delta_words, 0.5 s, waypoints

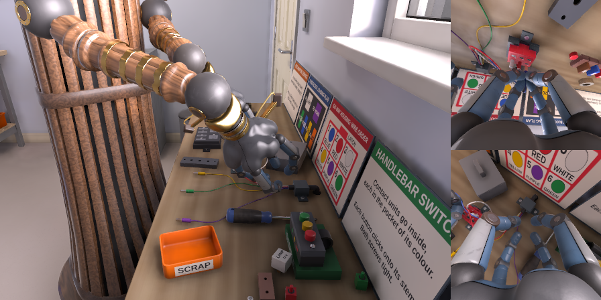R 114 369 652, 52 77 38, -2 45 -89, 36, tips 0 -28 178, 28 0 179, 0 28 179, -28 0 179. L 62 370 829, 54 84 9, -76 44 48, 5, tips 0 11 179, 13 -1 179, 0 -13 179, -12 -1 179. Base. Camera 1275, -1 43 90, 100 1 0

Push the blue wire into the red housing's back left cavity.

R right 0 open 1i500499499m500501500r500499499 L down 7 close 5t500499500i497500498m498504499r504500498 B500500500
